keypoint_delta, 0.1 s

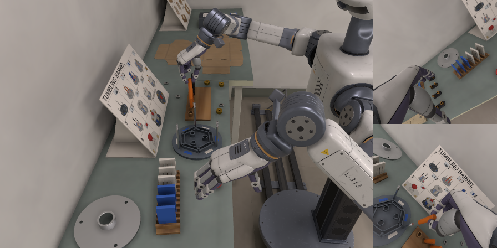R -17 547 922, 0 100 0, -99 0 -17, 2, tips 15 34 124, 16 57 125, 6 45 63, -10 41 57, -21 41 52. L 64 487 383, 0 100 0, 100 0 -10, 96, tips 15 12 123, 21 -106 124, 4 -106 125, -13 -107 122, -28 -104 102. Base. Camera 771, -3 63 77, 100 5 0

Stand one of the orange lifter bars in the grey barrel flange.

R502505454496500499504500501t501512497i501489496m500499500r500500500l500500499 L500500500500500500500500500 B500500500
